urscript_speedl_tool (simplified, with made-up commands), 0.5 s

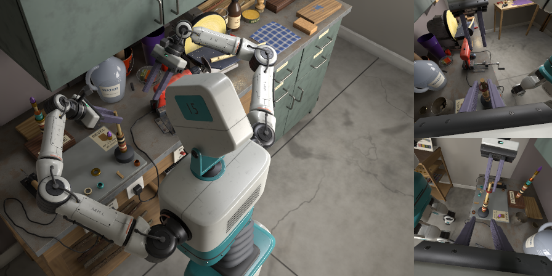R -178 1179 1160, -46 74 -48, -73 0 69, 44. L -297 1195 1053, 53 71 46, 66 0 -75, 26. Base. Camera 1436, 2 78 63, 100 -2 0

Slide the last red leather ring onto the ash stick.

right: speedl(in_tool([0.000, 0.000, 0.000, 0.00, 0.00, 0.00]), a=5)
right: rq_move(167)
left: speedl(in_tool([-0.095, 0.002, 0.095, 0.00, 0.00, 0.00]), a=5)
left: rq_move(180)
set_base([0.000, 0.000, 0.000])
